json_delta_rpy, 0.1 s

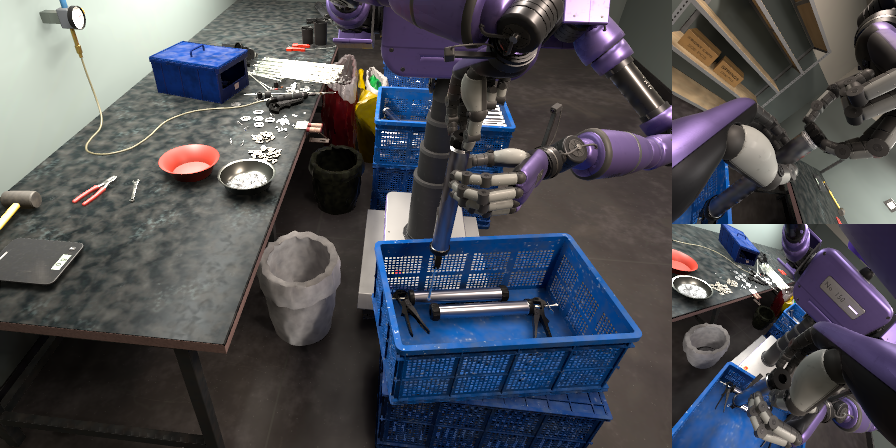R 665 -31 1120, -1 1 -100, -99 -17 1, 52, tips 26 42 217, 42 119 219, 11 120 219, -18 75 98, -39 73 89. L 663 -24 1017, 0 -100 -3, -100 0 1, 44, tips 24 -46 217, 36 -116 220, 7 -116 219, -22 -115 213, -48 -115 191. Camera 1700 -213 1635, -78 -9 -62, -12 99 0

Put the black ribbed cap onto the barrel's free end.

{"right": {"position": {"x": 0.7, "y": -0.3, "z": -0.9}, "rotation": {"roll": -0.2, "pitch": 0.7, "yaw": 0.0}, "grip": 0.22}, "left": {"grip": 0.17}}
